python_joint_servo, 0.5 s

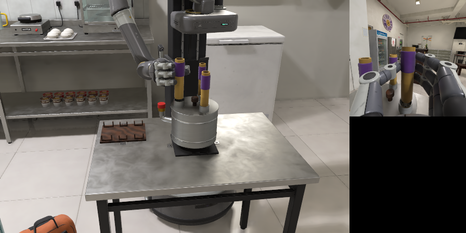R joints 93 79 26 121 59 89 -132, 481 -237 303, 96 19 21, 20 -98 0, 32, tips 0 -28 175, 30 26 178, 0 27 178, -30 25 178. Torso joints 891. Camera 1548 -587 663, -86 27 -43, 30 95 0
arm.servo_j([1.626, 1.382, 0.445, 2.113, 1.032, 1.555, -2.301])
arm.gripper.move(0.032)
arm.move_thumb(0.000, -0.028, 0.175)
arm.move_index(0.030, 0.026, 0.178)
arm.move_middle(0.000, 0.027, 0.178)
arm.move_ring(-0.030, 0.025, 0.178)
torso.move(0.891)

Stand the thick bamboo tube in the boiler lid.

arm.servo_j([1.625, 1.398, 0.439, 2.102, 1.027, 1.558, -2.295])
arm.gripper.move(0.018)
arm.move_thumb(0.000, -0.009, 0.168)
arm.move_index(0.030, 0.014, 0.174)
arm.move_middle(0.000, 0.015, 0.174)
arm.move_ring(-0.030, 0.015, 0.175)
